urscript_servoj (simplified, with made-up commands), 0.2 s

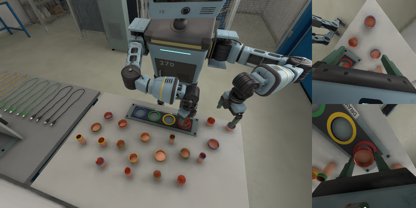R joints 103 -9 -92 83 82 -88 32, 385 138 57, -1 0 -100, -87 49 1, 57. L joints 120 74 -93 130 95 -92 -5, 367 325 154, 1 -1 -100, 87 49 0, 110. Torso joints 445. Base. Camera 876 118 727, -63 -20 -75, -30 95 0
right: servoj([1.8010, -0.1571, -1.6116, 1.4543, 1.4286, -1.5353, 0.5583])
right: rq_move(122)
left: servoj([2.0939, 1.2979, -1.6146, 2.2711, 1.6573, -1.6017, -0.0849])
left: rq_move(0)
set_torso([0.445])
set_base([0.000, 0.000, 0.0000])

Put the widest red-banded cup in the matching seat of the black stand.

right: servoj([1.7922, -0.1609, -1.6185, 1.4515, 1.4206, -1.5291, 0.5602])
right: rq_move(146)
